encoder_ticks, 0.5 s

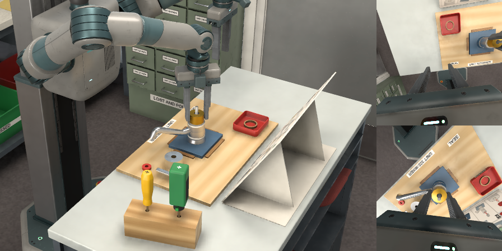R joints 130 21 -123 105 -56 68 115, 555 -83 114, 0 0 -100, 75 66 0, 46. L joints 119 38 -89 111 -62 99 -104, 500 168 210, 0 0 -100, 1 -100 0, 58. Torso joints 596. Camera 1344 -1508 1150, -42 72 -55, 86 51 1
3527,2285,653,3242,1408,2824,3356,46,3403,2484,1030,3311,1343,3170,863,58,596

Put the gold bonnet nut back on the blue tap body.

3533,2282,645,3241,1415,2819,3391,36,3403,2484,1030,3311,1343,3170,863,58,596
